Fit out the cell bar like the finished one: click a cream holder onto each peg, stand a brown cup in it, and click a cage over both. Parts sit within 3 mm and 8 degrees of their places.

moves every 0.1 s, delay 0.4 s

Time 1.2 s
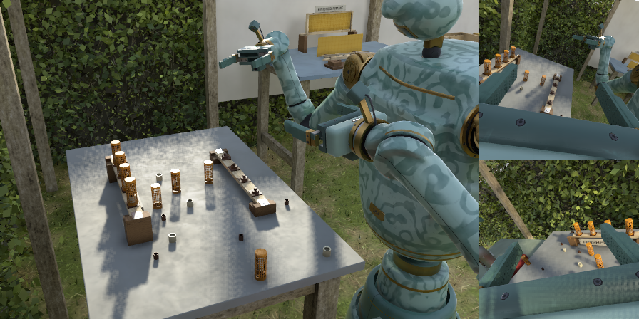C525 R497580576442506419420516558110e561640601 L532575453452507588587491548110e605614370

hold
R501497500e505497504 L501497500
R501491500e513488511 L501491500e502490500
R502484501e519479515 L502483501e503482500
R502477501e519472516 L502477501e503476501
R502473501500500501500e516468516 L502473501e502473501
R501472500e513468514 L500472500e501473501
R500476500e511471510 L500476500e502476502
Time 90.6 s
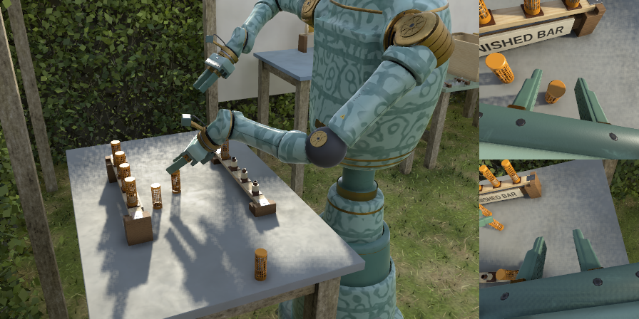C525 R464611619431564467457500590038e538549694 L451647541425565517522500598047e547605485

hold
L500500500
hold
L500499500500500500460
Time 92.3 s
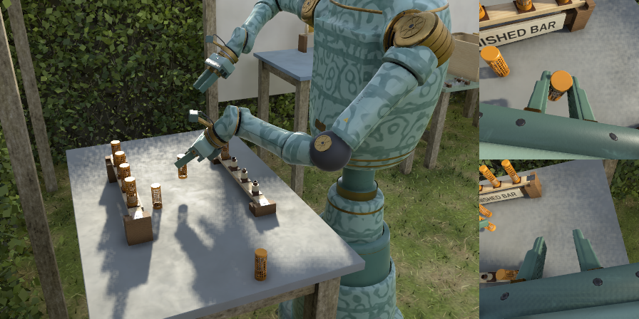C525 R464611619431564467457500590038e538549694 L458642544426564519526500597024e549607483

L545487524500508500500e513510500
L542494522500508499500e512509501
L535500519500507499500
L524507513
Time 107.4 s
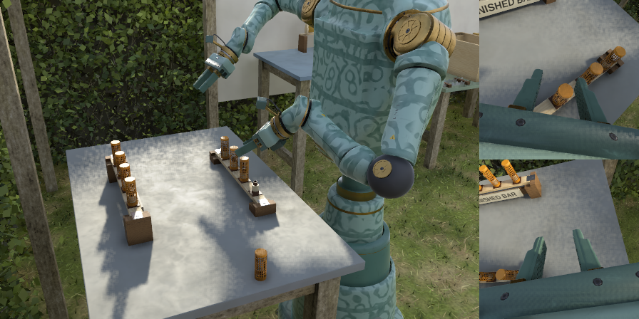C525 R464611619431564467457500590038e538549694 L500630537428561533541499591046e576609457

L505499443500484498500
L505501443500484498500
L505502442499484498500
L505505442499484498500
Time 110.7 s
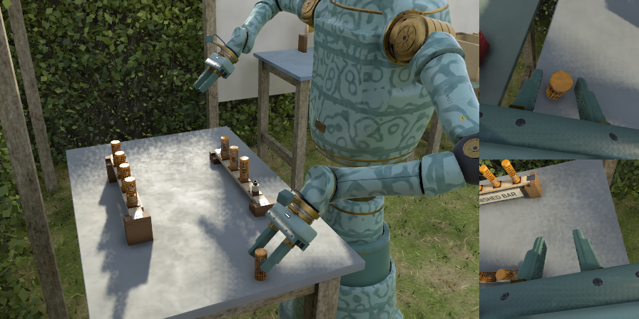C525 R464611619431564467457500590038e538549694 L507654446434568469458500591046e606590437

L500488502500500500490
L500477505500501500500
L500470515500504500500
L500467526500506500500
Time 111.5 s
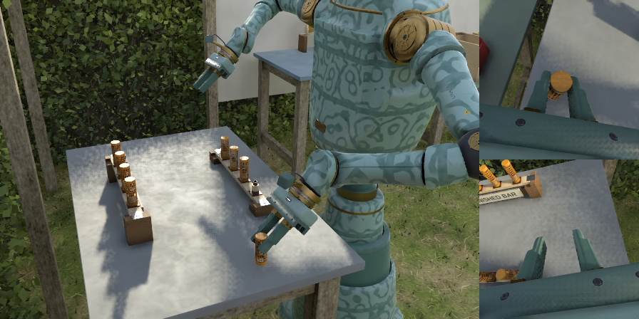C525 R464611619431564467457500590038e538549694 L507644450433568472461500592025e606586435

L499481555500514500500
L500484556500514500500
L500487557501514500500
L500491557501514500500
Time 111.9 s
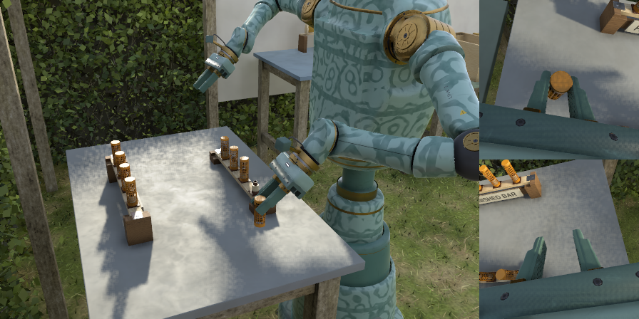C525 R464611619431564467457500590038e538549694 L507633470429568482476501597025e603587435

L500494557500514500500
L500497556500513500500e477527526
L500503554500513500500
L501509548500512500500
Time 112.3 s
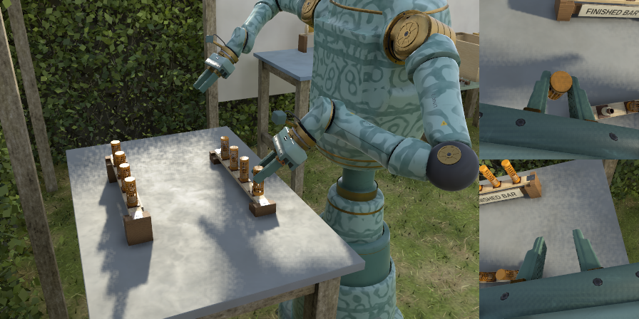C525 R464611619431564467457500590038e538549694 L507627493427568497496500600025e596594439

L501514535501508501500
L501517520501505500500
L501517509
L500514503500501500500
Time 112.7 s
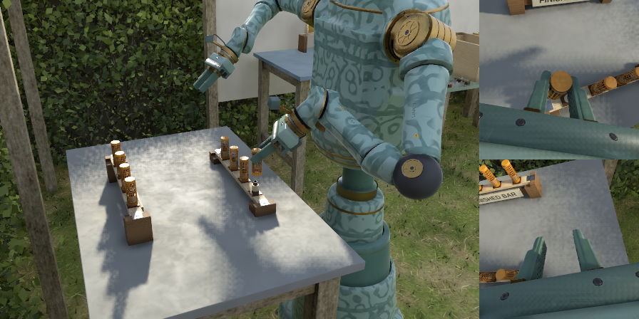C525 R464611619431564467457500590038e538549694 L508627517428569511516501599025e585605450

L500509500
hold
hold
hold
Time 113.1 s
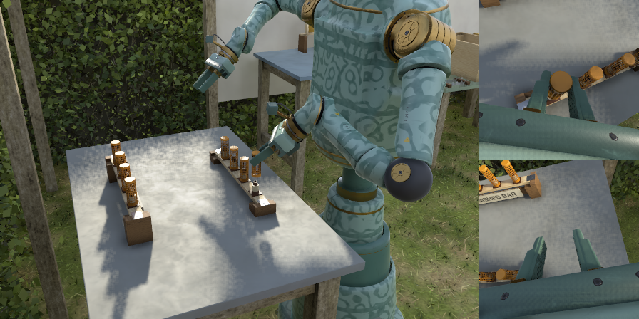C525 R464611619431564467457500590038e538549694 L508634525429569516522500598025e584610455

L500505500
L499510500
L499514500
L500515500
L501516500
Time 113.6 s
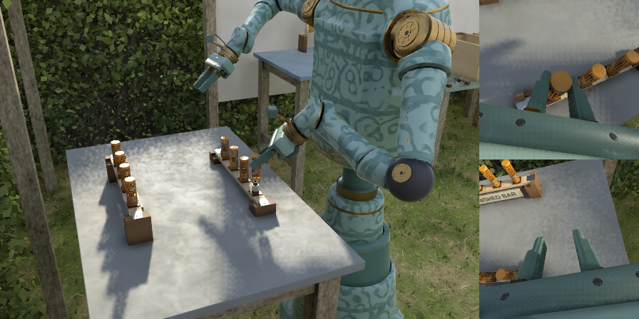C525 R464611619431564467457500590038e538549694 L508635525429568516522500598025e584610455

L500514500
L500514500
L501513500
L501511500
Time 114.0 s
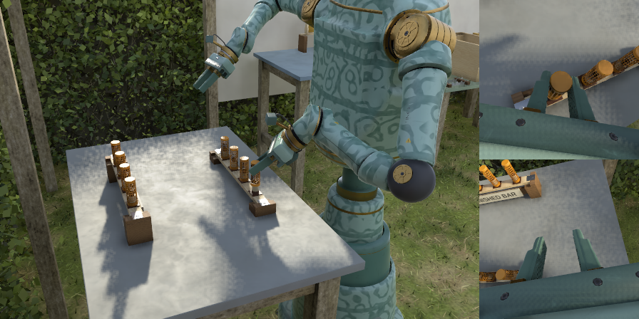C525 R464611619431564467457500590038e538549694 L507641525429568516522500598025e585610455

L500513500
L500514500
L500514499
L500514499
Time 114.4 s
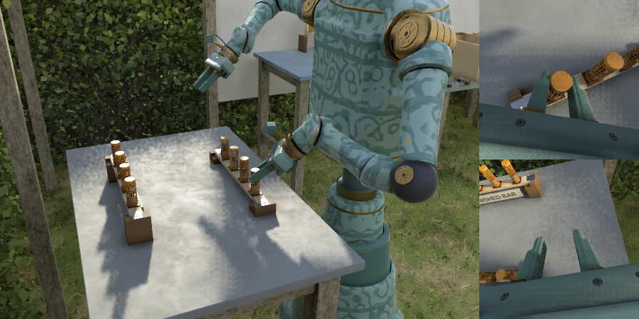C525 R464611619431564467457500590038e538549694 L507646525428568516522500598025e587611456

hold
hold
L500510500
L500507500
L500502500
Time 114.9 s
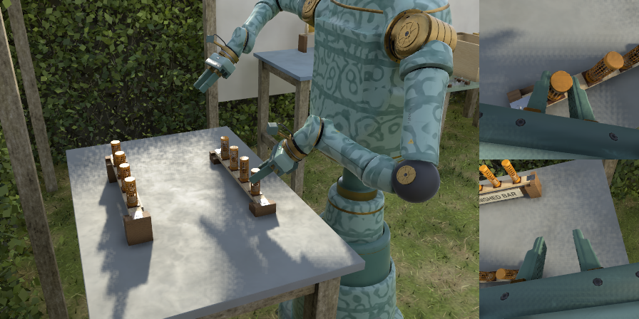C525 R465611619431564467457500590038e538549694 L508646525427567516522501598025e587611456

L500499500
L500498500
hold
hold
L500500500500500500500
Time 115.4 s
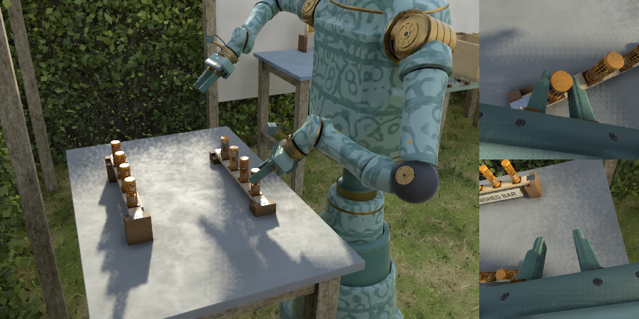C525 R464611619431564467457500590038e538549694 L507646525428567516522501598025e587611456

hold
hold
hold
hold
hold
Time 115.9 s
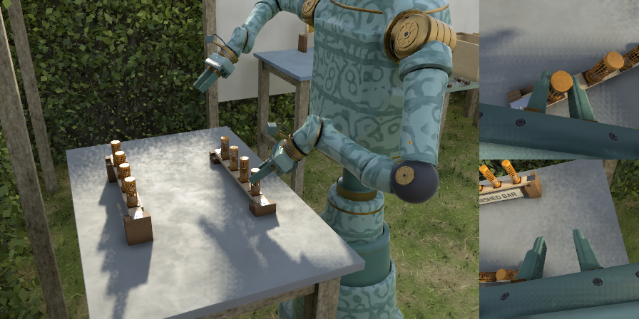C525 R464611619431564467457500590038e538549694 L507646525428567516522501597025e587611456

hold
hold
L500500500500500500521
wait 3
L501497500
L501485500500500499500
L500471499
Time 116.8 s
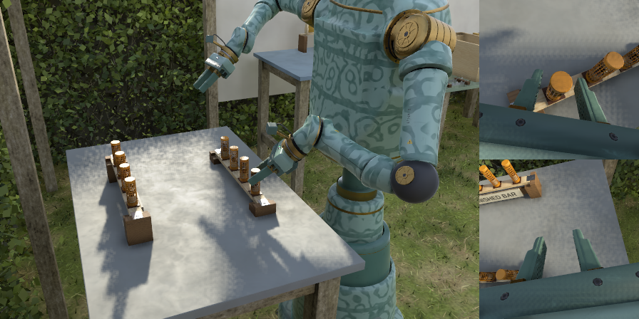C525 R464611619431564467457500590038e538549694 L507646525428567516522501597046e587611456

L500459500500500499500
L500453500
L501456500
L500465500
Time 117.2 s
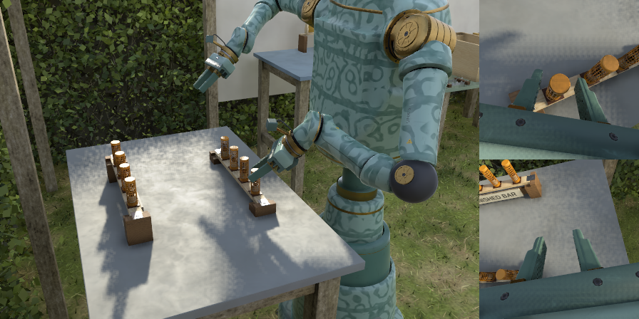C525 R464611619431564467457500590038e538549694 L508642525428568516522500598046e586611456

L500475500
L500483500
L500492500
L500497500
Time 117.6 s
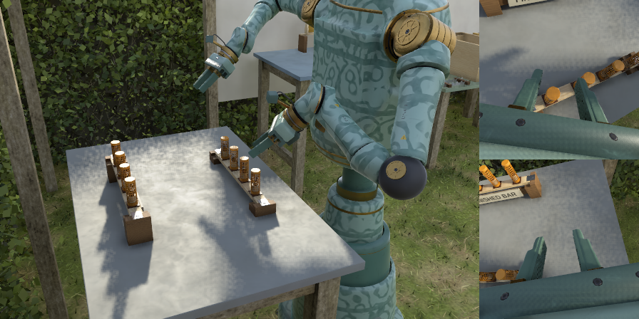C525 R464611619431564467457500590038e538549694 L508624525429568516522500598046e580608455

hold
hold
hold
L500501500
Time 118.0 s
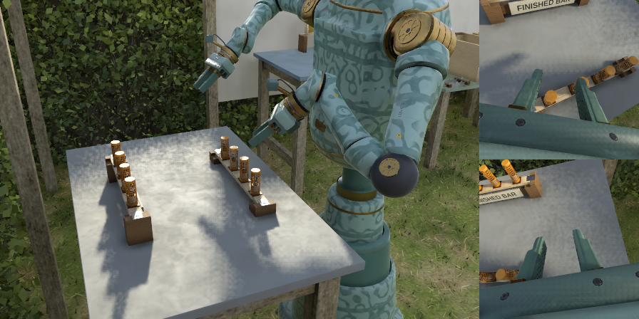C525 R464611619431564467457500590038e538549694 L508618525429568516522500598046e576607456

hold
hold
hold
hold
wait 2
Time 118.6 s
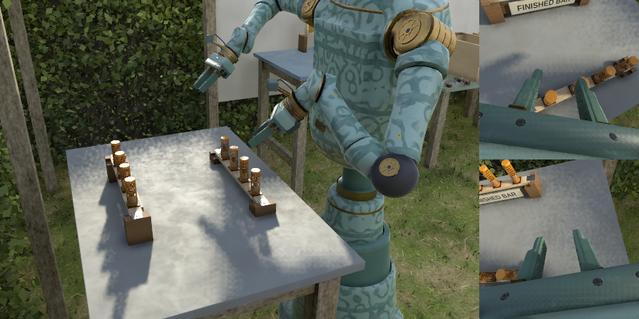C525 R464611619431564467457500590038e538549694 L507618525429568516522500598046e576607456

hold
hold
hold
hold
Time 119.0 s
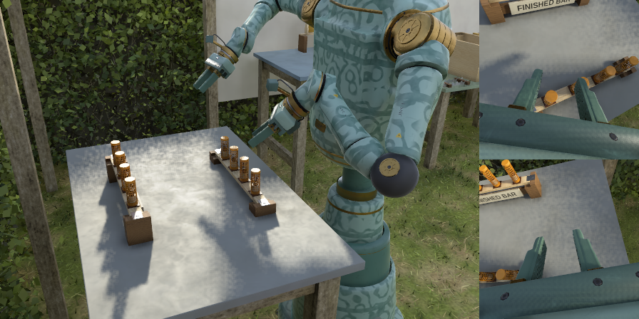C525 R464611619431564467457500590038e538549694 L507618525429568516522500598046e576607456

hold
hold
hold
hold
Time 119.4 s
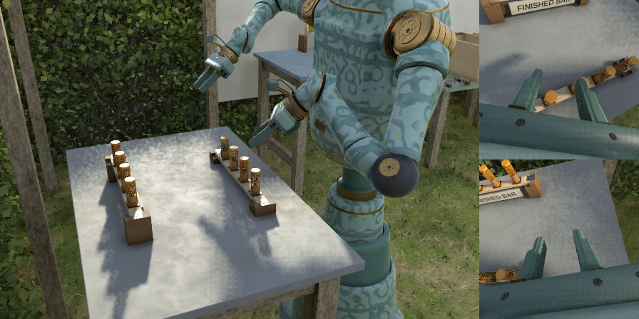C525 R464611619431564467457500590038e538549694 L507618525429568516522500598046e576607456

done
